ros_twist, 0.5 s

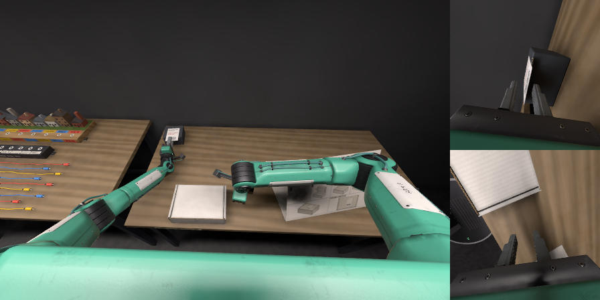R 423 -50 162, 18 -3 -98, 97 -17 18, 30. L 794 361 79, 99 12 0, 0 0 -100, 28. Base. Camera 134 3 782, 65 2 -76, 3 -100 0

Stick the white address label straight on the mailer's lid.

right_twist: {linear: {x: 0.000, y: -0.001, z: 0.000}, angular: {x: 0.00, y: 0.00, z: 0.00}}
right_gripper: {position: 0.030}
left_twist: {linear: {x: 0.002, y: 0.000, z: -0.001}, angular: {x: 0.00, y: 0.00, z: 0.00}}
left_gripper: {position: 0.000}
cmd_vel: {linear: {x: 0.000, y: 0.000}, angular: {z: 0.000}}
